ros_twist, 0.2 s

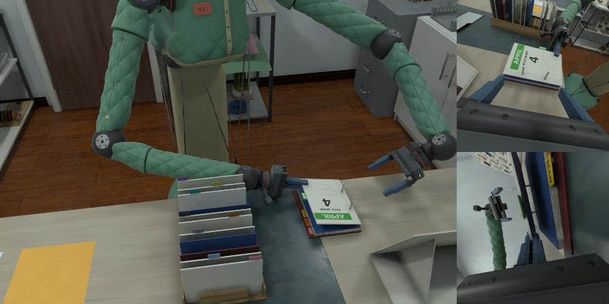R 712 98 59, 35 92 -17, -5 -17 -98, 3. L 856 283 127, -23 -81 -54, -96 27 0, 110. Base. Camera 1575 -504 1012, -74 28 -62, 38 92 -3

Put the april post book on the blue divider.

right_twist: {linear: {x: -0.001, y: 0.002, z: -0.031}, angular: {x: 0.00, y: 0.00, z: 0.00}}
right_gripper: {position: 0.000}
left_twist: {linear: {x: 0.000, y: 0.000, z: 0.000}, angular: {x: 0.00, y: 0.00, z: 0.00}}
left_gripper: {position: 0.110}
cmd_vel: {linear: {x: 0.000, y: 0.000}, angular: {z: 0.00}}
